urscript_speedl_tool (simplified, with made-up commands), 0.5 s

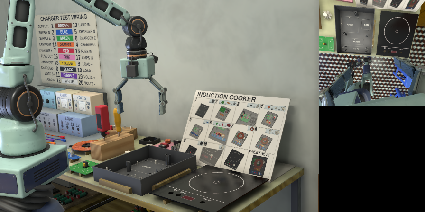R -81 333 1435, 0 100 0, 92 0 -39, 138. Base. Camera 613, -1 21 98, 100 7 0

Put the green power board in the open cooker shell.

speedl(in_tool([0.000, 0.000, 0.019, 0.00, 0.00, 0.00]), a=5)
rq_move(0)
set_base([0.000, 0.000, 0.000])
